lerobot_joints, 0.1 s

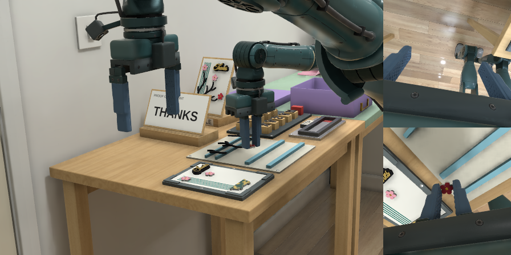R joints 69 27 -76 105 72 -99 99, 415 -72 61, 0 -1 -100, -42 -91 1, 20. L joints -11 112 20 117 113 -88 33, 353 369 232, 0 0 -100, 0 -100 0, 110. Torso joints 334. Base. Camera -160 984 420, 56 -79 -26, -82 -57 -4
{"right_j1.pos": 68.6, "right_j2.pos": 27.0, "right_j3.pos": -75.9, "right_j4.pos": 105.2, "right_j5.pos": 72.4, "right_j6.pos": -98.9, "right_j7.pos": 99.3, "right_grip.pos": 18, "left_j1.pos": -10.5, "left_j2.pos": 111.6, "left_j3.pos": 20.1, "left_j4.pos": 117.3, "left_j5.pos": 112.7, "left_j6.pos": -87.8, "left_j7.pos": 32.7, "left_grip.pos": 100, "t1.pos": 334.2, "forward.pos": 0.0, "left.pos": 0.0, "turn_left.pos": 0.0}

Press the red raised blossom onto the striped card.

{"right_j1.pos": 67.8, "right_j2.pos": 22.9, "right_j3.pos": -75.7, "right_j4.pos": 103.8, "right_j5.pos": 71.1, "right_j6.pos": -100.0, "right_j7.pos": 109.8, "right_grip.pos": 0, "left_j1.pos": -10.5, "left_j2.pos": 111.5, "left_j3.pos": 20.1, "left_j4.pos": 117.3, "left_j5.pos": 112.7, "left_j6.pos": -87.8, "left_j7.pos": 32.6, "left_grip.pos": 100, "t1.pos": 334.2, "forward.pos": -0.1, "left.pos": 0.0, "turn_left.pos": 0.0}
